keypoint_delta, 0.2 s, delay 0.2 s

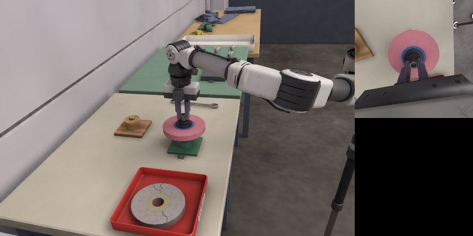R -13 475 846, 0 100 0, 95 0 -32, 18. Base. Camera 1467, -3 50 87, 100 7 0

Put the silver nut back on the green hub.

R500504499531500509469500494 B500500500
